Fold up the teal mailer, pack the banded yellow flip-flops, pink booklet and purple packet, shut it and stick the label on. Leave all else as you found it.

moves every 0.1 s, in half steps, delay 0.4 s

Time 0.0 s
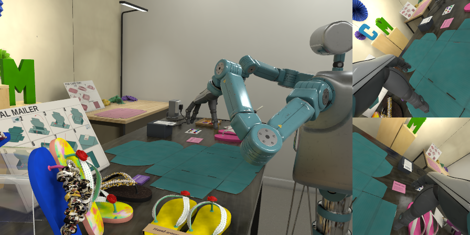C511 R564552633500600500429500571096t515488623i521606624m504606625e645519649 L528556532500600500571500429096t515512623i521394624m504394625e562556463

hold
B500500505
B500500516
B500500531
B500500546
B500500557
B501501564
B501501567
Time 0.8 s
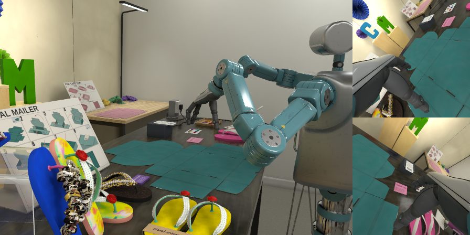C511 R560552628500600500426500567096t515488623i521606624m504606625e640519648 L528556525500600500574500433096t515512623i521394624m504394625e566556458

B500500567
B500500562
B500500554
B500500542
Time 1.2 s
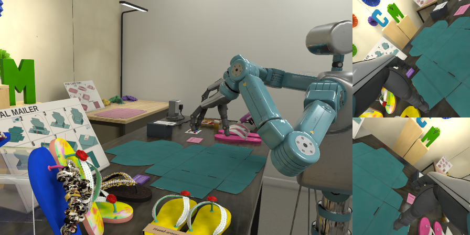C511 R544552606500600500414500551096t515488623i521606624m504606625e620519641 L534556499500600500586500448096t515512623i521394624m504394625e583556441

B500500528
B500500512
hold
hold
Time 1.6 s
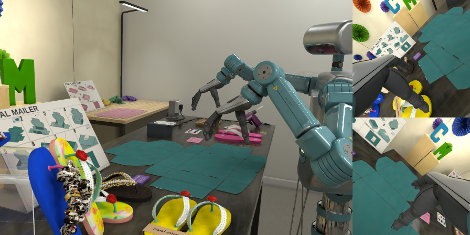C511 R535552583500600500406500535096t515488623i521606624m504606625e604519632 L544556476500600500594500465096t515512623i521394624m504394625e602556428

hold
hold
hold
R500492500e499506497 L500492500e500494500
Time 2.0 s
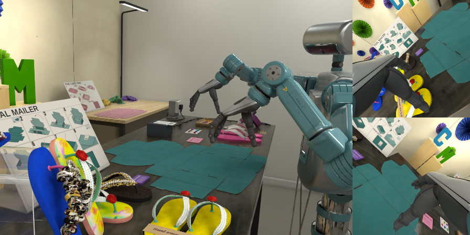C511 R535552582500600500406500534096t515488623i521606624m504606625e602519631 L545556475500600500594500466096t515512623i521394624m504394625e604556427

R500478500e500508492 L502480501e500482500
R503464499e502502486 L503464499e502466501
R503452499e503490482 L503452499e501452498
R503446499e504482480 L500446500e499446497
R500450500e505478483 L499450502e501448498
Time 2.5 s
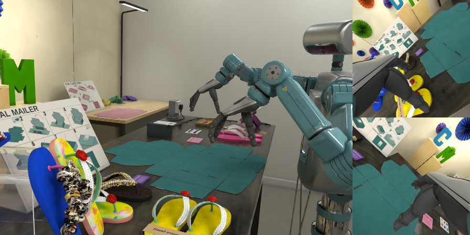C511 R535550582500600500406500534096t515488623i521606624m504606625e602519630 L545554474500600500594500466096t515512623i521394624m504394625e604554427

R498454499e505474485 L500454500e503450497
R500460500e506476487 L500458500e505456497
R500460500e507478485 L500458500e503456499
R498458499e505476485 L497458501e503456499
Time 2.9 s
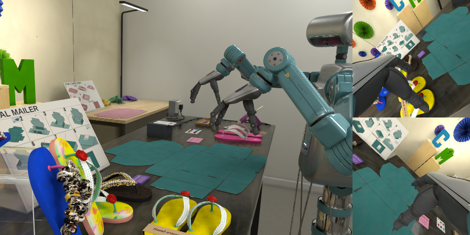C511 R535540582500600500406500534096t515488623i521606624m504606625e603516626 L545544474500600500594500466096t515512623i521394624m504394625e604543426

R498460499e505480483 L498460499e503456499
R499468502e505486483 L500468500e506462500
R499480502e505496483 L500480500e508474502
Re502506486
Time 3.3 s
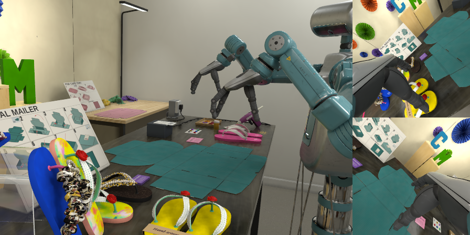C511 R535531582500600500406500534096t515488623i521606624m504606625e604510623 L545535474500600500594500466096t515512623i521394624m504394625e604533426

R498502499
hold
hold
hold
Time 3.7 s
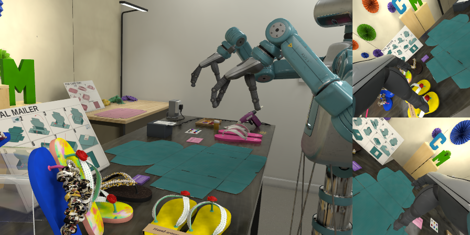C511 R535525582500600500406500534096t515488623i521606624m504606625e605509619 L545529474500600500594500466096t515512623i521394624m504394625e606527426

R509514513e506504521 L489512509500502500500
R516532530e515510546 L475530520500504500500
R523556549499500497500e526514571 L461550532499506497500
R529572561e537516585 L450566541499510497500
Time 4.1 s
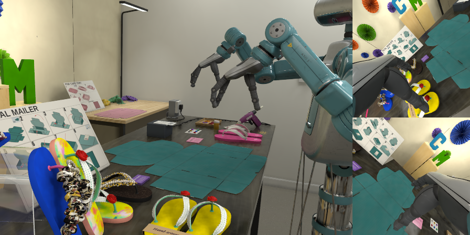C511 R534525582500600500406500534096t515488623i521606624m504606625e605510619 L545529474500600500594500466096t515512623i521394624m504394625e606528426

R533580569499498496500e545528583 L443574543499512497500
R536580568e549540572 L442576545498512499500e465522531
R534580567497498497500 L442574545500510500500
R534578567497498497500 L442574547500510500500
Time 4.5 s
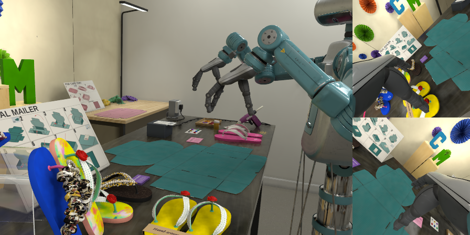C511 R538534589501600500406501534096t515488623i521606624m504606625e610513633 L539537479502600499593498462096t515512623i521394624m504394625e603526427

R533578569499500496500e559548546 L442576547498510499500
R534580567499500496500 L443576547498510499500
R534580567 L442576547501512498500
R534580567499498497500 L442576547501512498500
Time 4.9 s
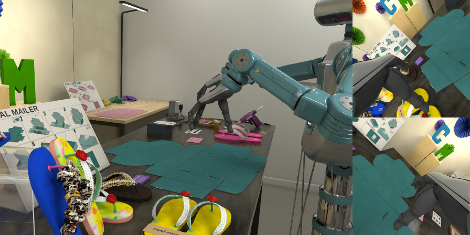C511 R546551604503600499406503533096t515488623i521606624m504606625e621522647 L526553488503600498589496455096t515512623i521394624m504394625e595532435

R533580569 L442576547498510499500
R533580569499498497500 L443576547498510499500
R534580567499498496500 L443574547498512499500
R532576564 L444572545500510500500
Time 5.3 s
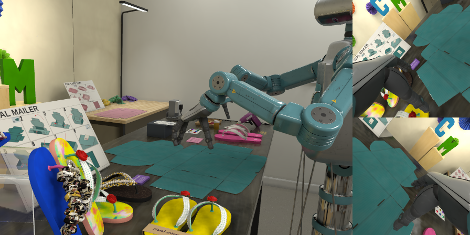C511 R553568618505600498406505532096t515488623i521606624m504606625e635530655 L514569498505600497585494448096t515512623i521394624m504394625e588539448

R527562554 L455560538500508500500
R521546540 L468542528500506500500
R511524520 L483522514499504502500
R505508506501500498500 L494508505
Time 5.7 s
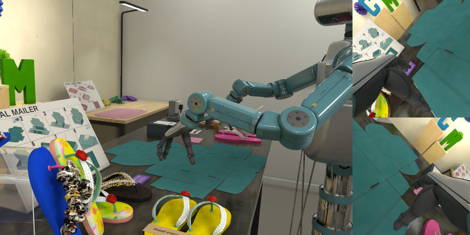C511 R560585632508600498405508531096t515488623i521606624m504606625e647534660 L502585508507600495581492442096t515512623i521394624m504394625e580542464

hold
hold
hold
R498506499 L500516500
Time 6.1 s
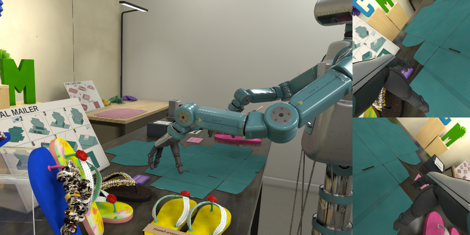C511 R564593639508600498405508531096t515488623i521606624m504606625e651535662 L496593512507600495578491439096t515512623i521394624m504394625e577541471

R498516499e497500501 L500534500
R500528500 L504546499
R499534502 L509546497
R502536501 L524530489500498500500
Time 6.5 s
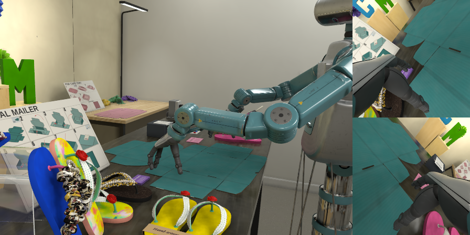C511 R564593639508600498405509531096t515488623i521606624m504606625e650535662 L496593512506600495579492439096t515512623i521394624m504394625e577542472

R505530497 L540512479500496500500
R513518493 L553504470500496500500
R520510489500498500500 L561502466500494500500
R527504487500496500500 L565502466501492498500
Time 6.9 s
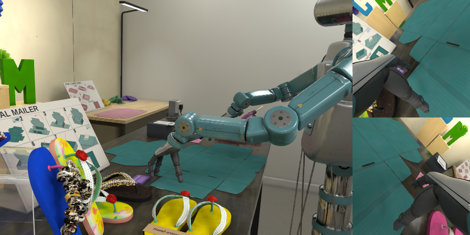C511 R564600640509600498405509531096t515488623i521606624m504606625e650537661 L499603511507600495579491439096t515512623i521394624m504394625e579545471

R533502483500494500500 L567502466501490498500m500503501
R538502480500490500500 L566502468499490497500
R538502478498488499500 L566502468499490497500
R536502480498484499500 L568502471501490498500m500504501
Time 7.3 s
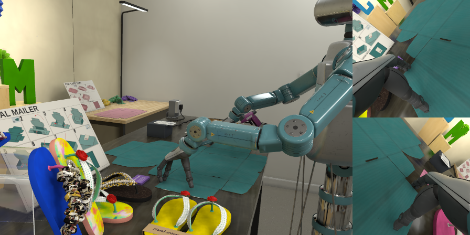C511 R567603638508600498405509530096t515488623i521606624m504607625e653539661 L509603506506600495581492442096t515512623i521394624m504392625e590550458

R529502482499484497500m500498501 L565502472501490498500
R519502487499486497500m501497501 L553502477499490497500
R511504491 L536502484
R506504495500496500500 L519504491m501502500
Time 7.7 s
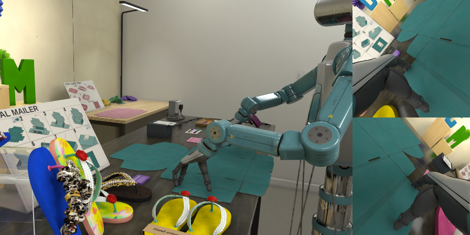C511 R574603634508600498403508523096t515488623i521606624m504608625e659538663 L523603499506600496585492448096t515512623i521394624m504392625e601550446

L508504496501498498500
hold
Rm501497500 L500502500
hold
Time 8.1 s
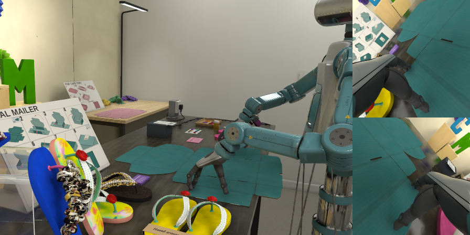C511 R578603632508600499401508515096t515488623i521606624m504607625e661538664 L533603495507600496588492453096t515512623i521394624m504394626e608549440

B496500500
B484500500
Rm501497501 B470500500
B464500501
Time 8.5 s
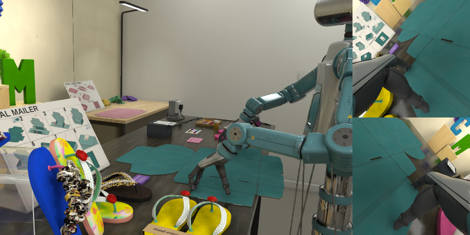C511 R578603632507600499401507514096t515488623i521606624m504607625e661538664 L533603495507600496588492453096t515512623i521394624m504394625e608549440

B469501501
Rm501497501 B484501500
Rm501498501
hold
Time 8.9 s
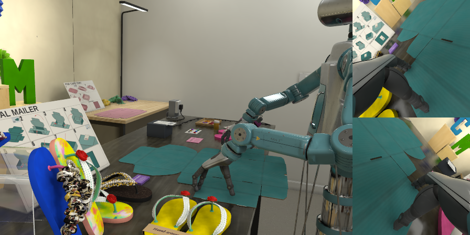C511 R586603629507600499401507514096t515488623i521606624m504607625e671538661 L541603492507600496588492453096t515512623i521394624m504393625e618549436

Rm500502500 Lm499498500
Rm499505500
Rm499506500 Lm499498500
Rm499506500
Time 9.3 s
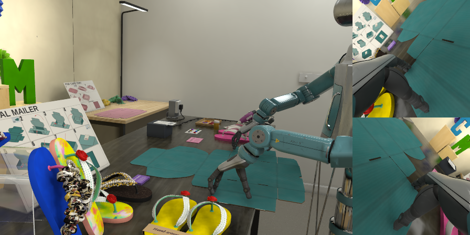C511 R592603626507600499401507514096t515488623i521606624m505601626e675537659 L548603489507600496588492453096t515512623i521394624m505397626e622549435

Rm499505499 Lm500499500
Rm499504499
Lm501499500
hold
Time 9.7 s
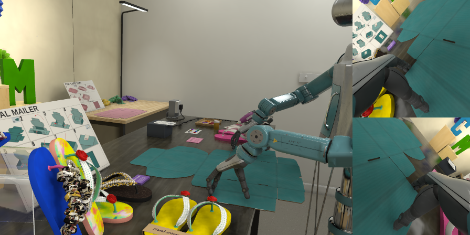C511 R592603626508600499401508514096t515488623i521606624m505605626e675538659 L547603489507600496588492453096t515512623i521394624m504395626e622549435

R497494501500500500500 L501496503
R495482503499498502500m500499500 L503484509500502500500m500499499
R491472503500494508500t500504501i500496501m500494500 L511476524500504500500
R483474501499486516500t500510501i500490501m500488500 L530480551499506502500t500494502i500504501m500502500
R475482501499480525500t500512501i500488501m500487500 L547488573501506503500t500499500i500501500
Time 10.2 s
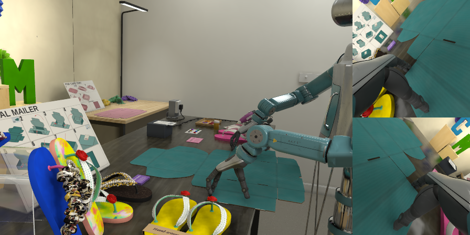C511 R592603626508600499401508514096t515488623i521606624m504609625e674537659 L547603489507600496588492453096t515512623i521394624m504394626e622549435

R473488500499478529500t500513500i500488500m500488500 L558496583503508503500t500495501i500503501m500504501
R473492500499476531500t500512500i500488500m500488500 L561500586503510503500t500501500i500500501m500502500
R473494500498476533500t500512500i500488500m500488500 L563502587503510503500
R473494500498476533500t500506500i500495500m500490500 L563500588503508503500
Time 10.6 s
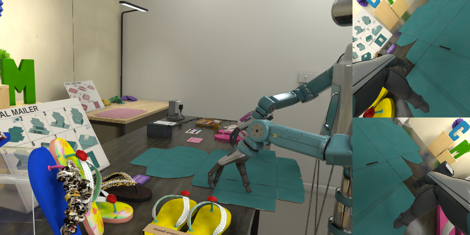C511 R588598626497600499400497505085t515497624i521596625m504598625e677536661 L553599499506600496586493450096t515509624i521397625m504395625e622551437

R471494499499476531500t500505500i500495500m500495500 L563500588503508503500
R471494499499478531500t500502500i500498500m501500500 L561500588501510503500
R471496497498478533500t500510500i500493500m500498500 L561502586501510504500
R473496500498476533500t500501500i500499500 L562504584503508505500
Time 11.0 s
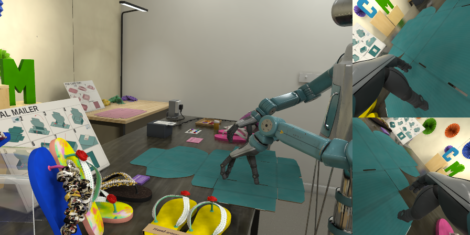C511 R581596626474597495404474488058t515510624i521583625m504584625e680536661 L566599518503600498583496445096t515510624i521398626m504397625e625559445

R473496500499476531500t500507500i500495500m500496500 L565510581505508506500
R471494499499476531500t500497500i500502500m500499500 L558518568505510504500
R469494499499476531500 L541528544503506503500
R468496501498476533500m500501500 L521532521501504503500
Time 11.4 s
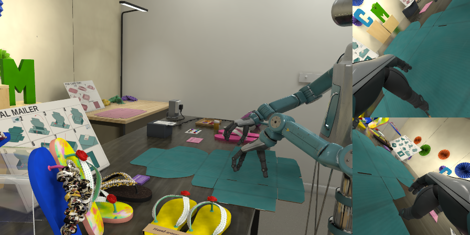C511 R575595626456589490414455474049t515516624i521578626m504582625e680538660 L578599534500600499580499440096t515510624i521399626m504397625e629566457

R469496499498476533500 L508528509502502501500
R471496499499478529500 L504520501
R477498499499484523500 L503520499t501497501
R485498500500490515500 L503520497i500499500m500500501
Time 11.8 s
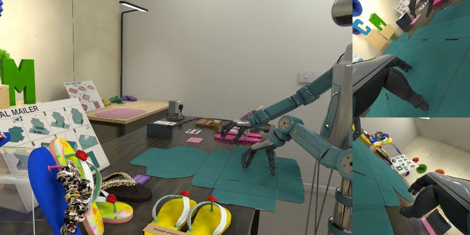C511 R568593625440577480433437461050t515515624i521579626m504580625e673540657 L588604546498600501577503436096t515510624i521399626m504397625e635569463

R492498500500494506500 Lt502492503i500502501m501502501
R496500501499498502500 Lt502487503i500506501m501503501
Lm501504501
L503520497t502490503i500502501m501503501
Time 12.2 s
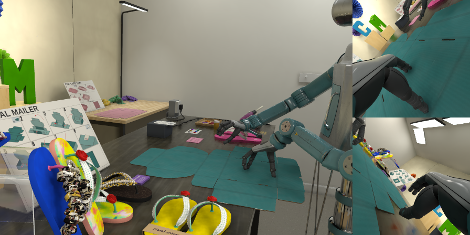C511 R563592625429564470453426453051t515514624i521580626m504580625e666543652 L588604547497600502576504436096t514512623i521399626m504398625e635570464

Lt502493503i500497500m501502501
Lt502495502i500496499m501501500
Li500497499
R495502503 Lt502496501i500497499m501501500
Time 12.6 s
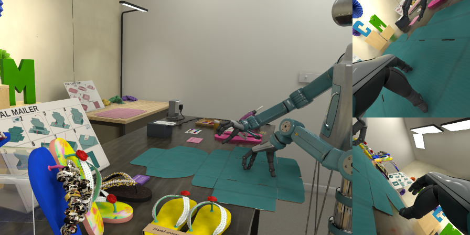C511 R562592625429563469455425452051t515514624i521580626m504580625e665543652 L588604547497600503576504436094t513510623i521405627m503398625e635570463

Lt502494502m501501501
Lt502494502
R500500500 Lt502495502i500496499m501500501
hold
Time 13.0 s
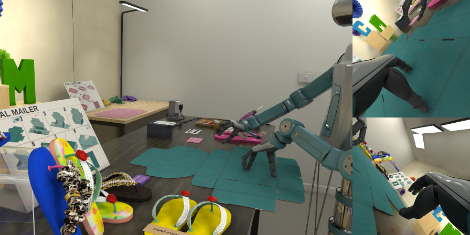C511 R562592625429563469455425452051t515514624i521580626m504580625e665543652 L588604547497600502576504436096t513512623i521402627m503397624e635570464

Lt502491503i500499500m501502501
R496500501 L503522497t502490503i500502501
R494500500 L503524497t502491503i500502501
R494502498500498500500 L503524497503500505500t502492502i500501500
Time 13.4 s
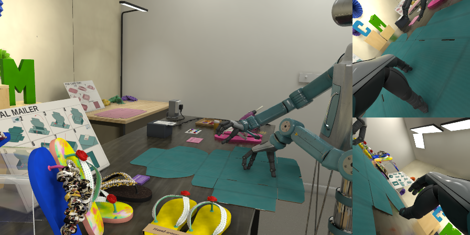C511 R562592625429563469455425452051t515514624i521580626m504580625e665543652 L588604547497600502576504436096t513512623i521400626m503397625e635570464

R496504499 L504522495505500512500i500499500
R496506499499500502500 L506522495507500519500t502493502m501500500
R496506499 L506522495507500523500t502492503
R496506499 L506522495509500524500t502493503i500499500
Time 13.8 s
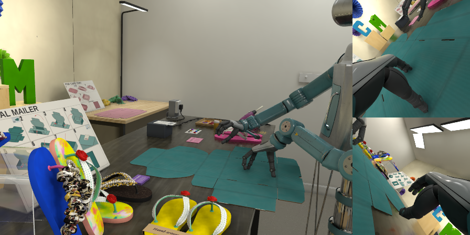C511 R561592625429563469455425452051t515514624i521580626m504580625e664543651 L588604547496600503577504436096t513512623i521401626m503398625e635570463

R497504497 L504522495508502521500
R489504476 L502522494504502514500
R480502450 Lt502494502i500499500
R487484454498494499500 L497522497500500500500t502495502
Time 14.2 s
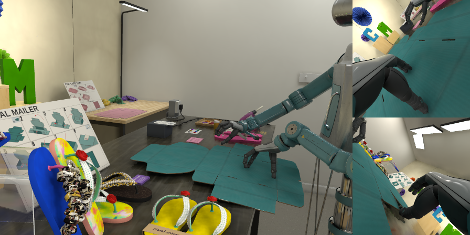C511 R561593625428562468456424452051t515514624i521580626m504580625e663544650 L589604547482598507575518437096t513512623i521401626m503398625e642570460

R501464477499490496500 L496522499501500496500i500499500
R503454490499492491500 L494524498499500491500
R496456486496496486500 L494524498494502486500t503496502i500499500m501500501
R483464474496498480500 L494524498493502481500t503495502
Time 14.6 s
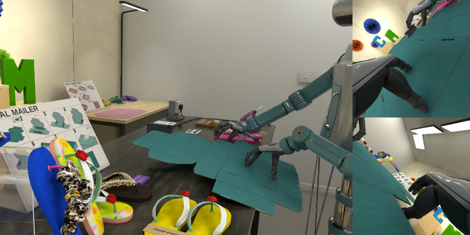C511 R559593618428562467456424452051t515514624i521580626m504580625e662545649 L589604547475596510573526437096t513512623i521400626m503397624e645570459

R471474460496500472500 L494526498492500479500t503493502i500501500m501501501
R462486446499500468500 L496526499492500479500t502494502i501500500
R457496436502500467500 L497526497493502481500m501500501
R458502426506500473500 L499526496496502486500t503493502i500501500m501501501
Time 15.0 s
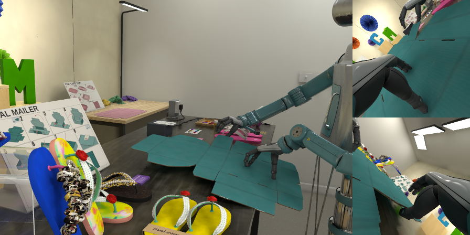C511 R559584614435566463452427452052t515513624i521580626m504580625e661537654 L589604547482598508575519436096t513512623i521399626m503398624e640570460

R462502419513502479500 Lt502492502
R467512417514500481500t500502500 L503524497499500497500
R470526422514500483500 Lt502493502i500499500
R475540433 Lt502494502m501500501
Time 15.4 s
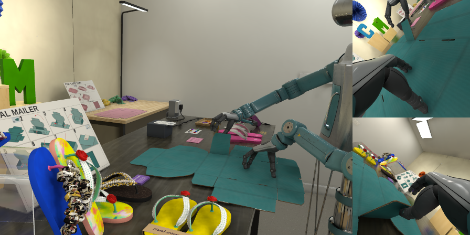C511 R551582602451579463437439452052t515512624i521580626m504580625e648528651 L588604547496600503576505436096t513512623i521399626m503398625e635570464

R480550444503500497500t501502500 Li500499500
R486556458 Lt502495502i500499500
R490554472
R495528490504498501500
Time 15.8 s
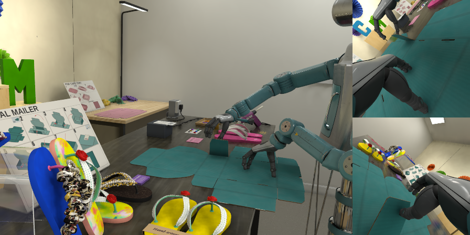C511 R545587584462588471430452447052t514513624i521580626m504580625e635524640 L588604547497600502577504436096t513513623i521399626m503398625e635570464

R500492506510494501500t501500500 L504524495t502493503i500501501m501500501
R506466521520488504500 Lt502490503i500503501m501501501
R512458529526484504500 Lt502491503i500502501
R515460532530482503500t500499500 Lt502493502i500501500m501501501
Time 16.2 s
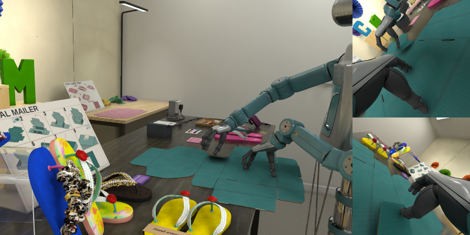C511 R543597577463588472430453446050t515514624i521580626m504580625e633531632 L588604548497600502577504436096t513513623i521398626m503398625e635570464

R517468533530480503500 Lt502494502i500499500
R517480533530480503500 Lm501500501
R517490533530480503500 Lt502495502
R515498532530480503500
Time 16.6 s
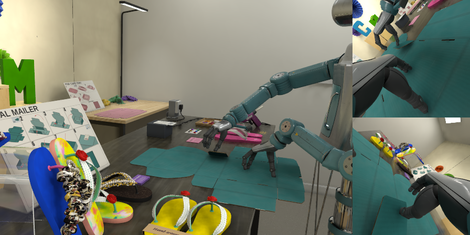C511 R545589583462591484438462431050t516514624i521580626m504580625e631517638 L588604547497600502577504436096t513512623i521401626m503398625e635570464

R515502532530480503500t500502500i500498500m500498500 Lt502494502
R515506534530480503500t500505500i500495500m500493500 L501526496i500499500
R514510536530480503500i500495500m500490500 L501528496m501501501
R511512531526484504500t499505500i500495500m500495500 L504530495
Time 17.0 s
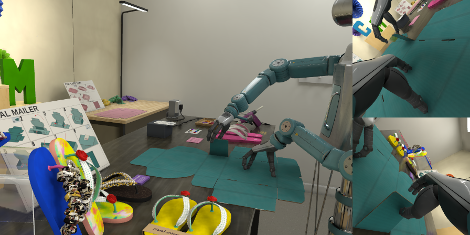C511 R549586590461592497449476418051t516514624i521580626m504580625e629505640 L588604547497600502577504436096t513512623i521400626m503397625e635570464

R506510523520488502500t499504500i500494500m500496500 L504532495
R503506511510494501500t500504500 Lt502494502i500499500
Rt500501500i500499500m500499500 Lm501499501
Rt500505499i500496499m500498499 Lt503495502i500499500
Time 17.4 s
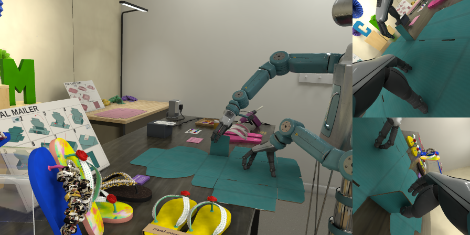C511 R552587597457590512462494408041t516518624i521575626m504573625e629498639 L588604548496600503577504436096t513512623i521400626m503398625e635570464

R497502501t500501500i500498500m500499500 Lt503492502i500501500m501500500
Rt500504500i500495500m500496500 Lt503490503m501501501
Rt500504500i500496500 L504532495t502491503m501500501
Ri500495500m500496500 Lt502493503
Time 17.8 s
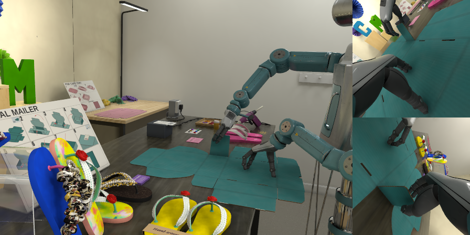C511 R553588600456588516466500406033t515522624i521570625m504570625e628497639 L588604548496600503577504436096t513513623i521399626m503398625e635570464

Rt500504500i500495500m500496500 Lt502494502i500499500
Rt500504500i500495500m500496500 Lt503494502
Ri500495500m500496500 Lt503494502i500499500m501499501
Rt500504500i500495500m500495500 Lt503493502
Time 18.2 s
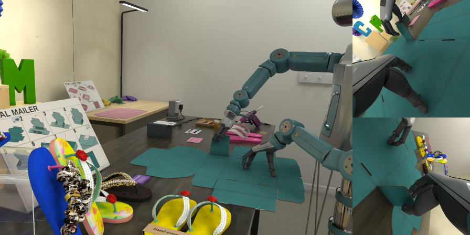C511 R553588600456588516466500406025t515526624i521566625m504567625e628497639 L588605548496600503577504436096t513512622i521400626m503398625e635570464

Rt500504500i500495500m500495500
Rt500504500i500495500m500495500 Lt503494502
Rt500504500i500495500m500495500
Rt500504500i500494500m500495500 Li500499500
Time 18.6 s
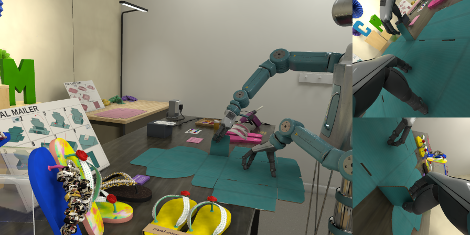C511 R553588600456588516466500406016t515530624i521560625m504562625e628497639 L588604548497600502577504436096t512513622i521399626m503398625e635570464

Rt500504500m500495500 Lt503494502
Rt500505500m500495500
Rt500505498i500494498m500499499 Lt503495502
Rt502519493i499486494m500496497
